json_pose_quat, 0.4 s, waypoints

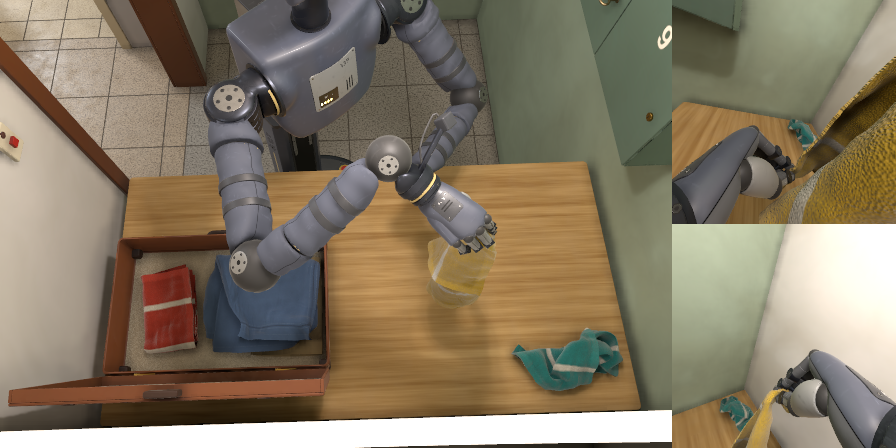R 584 -51 557, 40 38 -84, 91 -7 41, 0, tips 14 45 124, 22 53 126, 3 50 126, -12 47 122, -28 49 109. L 566 28 210, 71 -43 -56, -52 -86 0, 0, tips 17 -41 124, 22 -49 125, 4 -45 124, -13 -47 122, -28 -49 109. Base. Camera 661 -430 1402, -28 21 -94, 65 76 -2
{"right": {"position": [0.584, -0.051, 0.557], "rotation": [0.012, 0.672, 0.683, 0.287], "gripper": 0.000, "thumb": [0.014, 0.045, 0.124], "index": [0.022, 0.053, 0.126], "middle": [0.003, 0.050, 0.126], "ring": [-0.012, 0.047, 0.122], "little": [-0.028, 0.049, 0.109]}, "left": {"position": [0.566, 0.028, 0.210], "rotation": [0.127, 0.850, -0.237, 0.452], "gripper": 0.000, "thumb": [0.017, -0.041, 0.124], "index": [0.022, -0.049, 0.125], "middle": [0.004, -0.045, 0.124], "ring": [-0.013, -0.047, 0.122], "little": [-0.028, -0.049, 0.109]}, "base": [0.000, 0.000, 0.000]}

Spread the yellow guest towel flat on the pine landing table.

{"right": {"position": [0.589, -0.055, 0.547], "rotation": [0.011, 0.673, 0.684, 0.281], "thumb": [0.022, 0.088, 0.096], "index": [0.018, 0.024, 0.112], "middle": [0.006, 0.036, 0.118], "little": [-0.028, 0.050, 0.109]}, "left": {"position": [0.571, 0.038, 0.215], "rotation": [0.124, 0.851, -0.266, 0.436], "thumb": [0.022, -0.082, 0.098], "index": [0.017, -0.023, 0.110], "middle": [0.006, -0.034, 0.117]}}
